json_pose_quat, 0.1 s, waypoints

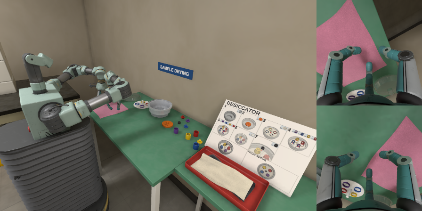R 457 4 66, 1 -15 -99, -1 99 -15, 55, tips 0 -36 147, 31 18 146, -31 18 146. L 452 244 65, 1 13 -99, -2 99 13, 47, tips 0 34 146, 26 -15 145, -26 -15 145. Base. Camera -6 -1020 616, 59 68 -44, 76 -65 3
{"right": {"position": [0.457, 0.004, 0.066], "rotation": [0.005, -0.007, 0.997, -0.073], "gripper": 0.055, "thumb": [0.000, -0.036, 0.147], "index": [0.031, 0.018, 0.146], "middle": [-0.031, 0.018, 0.146]}, "left": {"position": [0.452, 0.244, 0.065], "rotation": [0.003, -0.008, 0.998, 0.067], "gripper": 0.047, "thumb": [0.000, 0.034, 0.146], "index": [0.026, -0.015, 0.145], "middle": [-0.026, -0.015, 0.145]}, "base": [0.000, 0.000, 0.000]}

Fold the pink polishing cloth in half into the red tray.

{"right": {"position": [0.457, 0.019, 0.050], "rotation": [-0.001, -0.003, 0.998, -0.065], "gripper": 0.056, "thumb": [0.000, -0.035, 0.147], "index": [0.031, 0.018, 0.147], "middle": [-0.031, 0.018, 0.147]}, "left": {"position": [0.451, 0.259, 0.050], "rotation": [-0.004, -0.004, 0.998, 0.063], "gripper": 0.056, "thumb": [0.000, 0.035, 0.146], "index": [0.031, -0.018, 0.147], "middle": [-0.031, -0.018, 0.147]}, "base": [0.000, 0.001, 0.000]}
